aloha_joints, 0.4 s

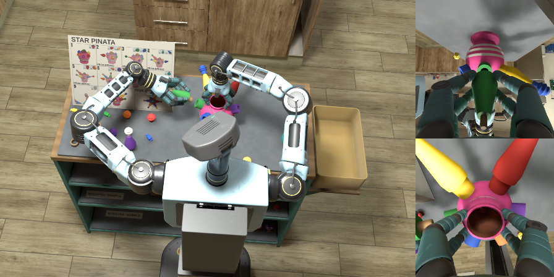R joints 116 9 -109 78 -62 83 -17, 487 4 1031, 1 0 -100, -18 -98 0, 53, tips 18 -35 130, 19 35 131, -19 35 131, -19 -34 130. L joints 94 58 -101 87 -24 66 4, 499 139 1029, -9 -88 -46, 99 -10 0, 25, tips 19 20 130, 19 -21 131, -19 -21 130, -19 21 131. Torso joints 675. Base. Camera -635 45 2566, 53 -1 -85, 5 -100 4
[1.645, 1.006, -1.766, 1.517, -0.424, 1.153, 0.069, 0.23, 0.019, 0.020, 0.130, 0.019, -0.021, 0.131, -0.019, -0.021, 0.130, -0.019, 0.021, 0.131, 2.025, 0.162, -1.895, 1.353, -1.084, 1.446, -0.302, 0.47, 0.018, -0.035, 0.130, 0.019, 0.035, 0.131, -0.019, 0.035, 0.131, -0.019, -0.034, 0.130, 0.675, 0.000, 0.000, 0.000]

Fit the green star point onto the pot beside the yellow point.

[1.619, 0.976, -1.765, 1.535, -0.427, 1.098, 0.070, 0.09, 0.018, 0.010, 0.127, 0.019, -0.002, 0.124, -0.019, -0.002, 0.123, -0.019, 0.002, 0.123, 2.017, 0.160, -1.900, 1.350, -1.088, 1.440, -0.306, 0.34, 0.018, -0.022, 0.128, 0.021, 0.013, 0.126, -0.017, 0.013, 0.126, -0.017, -0.013, 0.126, 0.674, 0.000, 0.000, 0.000]
